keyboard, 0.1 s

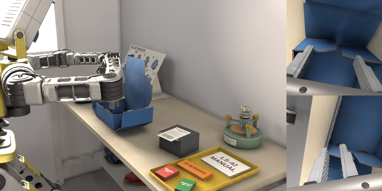R -131 483 1364, -2 100 9, 54 -6 84, 20. L -177 525 1577, 1 100 0, 91 -1 41, 72. Base. Camera 612, 0 31 95, 100 0 0

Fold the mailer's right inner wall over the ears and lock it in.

R> d13 r4 s20 i3 q4 l1
